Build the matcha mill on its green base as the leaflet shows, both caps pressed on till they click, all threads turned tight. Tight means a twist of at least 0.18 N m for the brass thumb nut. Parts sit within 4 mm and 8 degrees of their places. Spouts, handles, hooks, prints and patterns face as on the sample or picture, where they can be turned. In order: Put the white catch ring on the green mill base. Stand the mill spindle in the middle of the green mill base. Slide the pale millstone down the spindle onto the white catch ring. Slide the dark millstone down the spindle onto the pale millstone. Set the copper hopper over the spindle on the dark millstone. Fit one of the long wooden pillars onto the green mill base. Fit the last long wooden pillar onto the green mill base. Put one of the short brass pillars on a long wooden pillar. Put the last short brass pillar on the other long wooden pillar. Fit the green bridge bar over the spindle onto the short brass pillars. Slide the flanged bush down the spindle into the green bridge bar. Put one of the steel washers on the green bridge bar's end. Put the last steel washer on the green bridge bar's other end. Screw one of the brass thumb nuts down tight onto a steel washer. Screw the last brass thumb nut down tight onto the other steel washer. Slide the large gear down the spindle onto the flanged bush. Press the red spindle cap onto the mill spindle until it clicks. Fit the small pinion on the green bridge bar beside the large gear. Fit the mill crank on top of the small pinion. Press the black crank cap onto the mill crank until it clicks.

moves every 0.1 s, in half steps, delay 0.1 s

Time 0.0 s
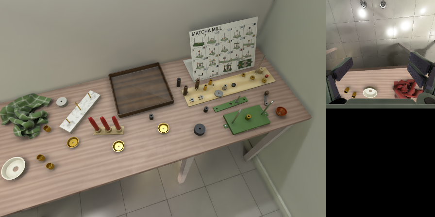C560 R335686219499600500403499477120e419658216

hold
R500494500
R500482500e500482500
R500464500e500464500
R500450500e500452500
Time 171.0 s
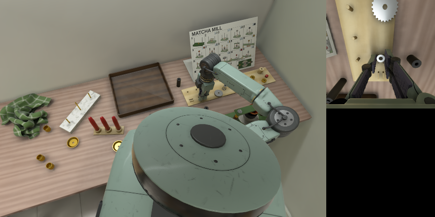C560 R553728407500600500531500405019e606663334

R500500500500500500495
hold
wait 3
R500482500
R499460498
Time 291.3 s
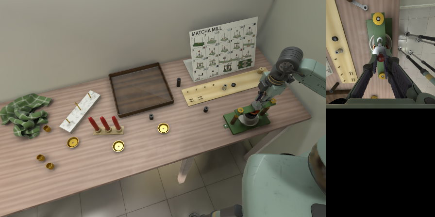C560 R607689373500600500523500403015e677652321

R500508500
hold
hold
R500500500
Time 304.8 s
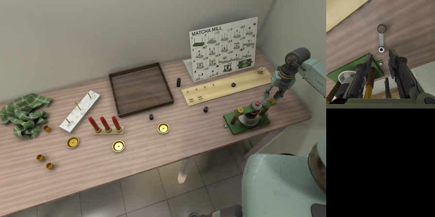C560 R638717397497599488598501481039e680664324

hold
hold
hold
R500520500
R502540499
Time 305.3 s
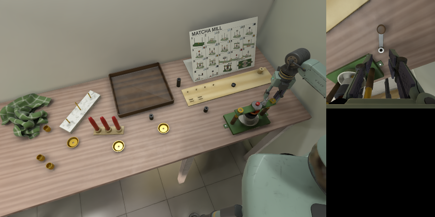C560 R639717397497599488598501481039e680664324

R502550499
R500548500499500498500
R500540500
R498528501
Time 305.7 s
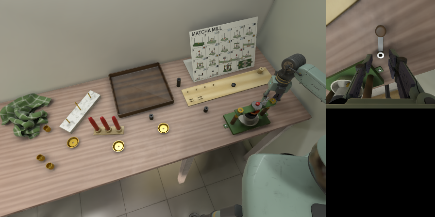C560 R639725397497599488598500481039e681668324

R500514500
hold
hold
R500500500500500500471
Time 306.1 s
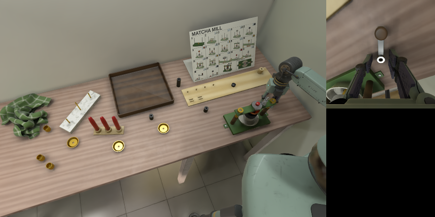C560 R639730397498599488598500481039e681670324

hold
hold
hold
hold
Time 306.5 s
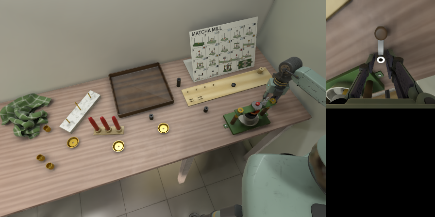C560 R639730397498599488598500481024e681670324

hold
hold
hold
hold
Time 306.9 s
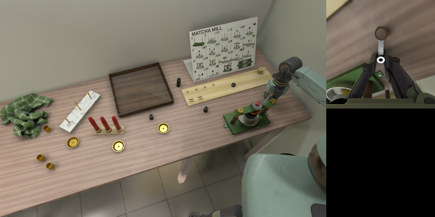C560 R639730397498599488598500481017e681670324

hold
R500480500
R497456499500502500500
R491424496500510500500
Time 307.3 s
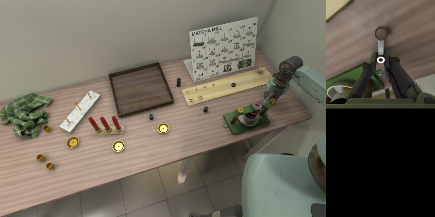C560 R639729397498599488598500481017e681669324

R482408489500518500500
R478396485500524500500
R472394484500530500500
R472396484500530500500
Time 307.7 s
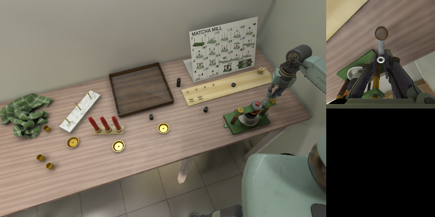C560 R635708395496599489595500467017e679659323

R470402485500530500500
R470418483500532500500
R467440482500534500500
R466456480498536501500e492482493
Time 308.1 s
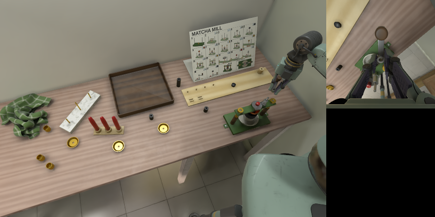C560 R629690391494599490585500447017e675648320

R464464481498536501500e498498501
R466468480500536500500e498496497
R466468480500536500500e497490495
R463470480500538500500e499498498
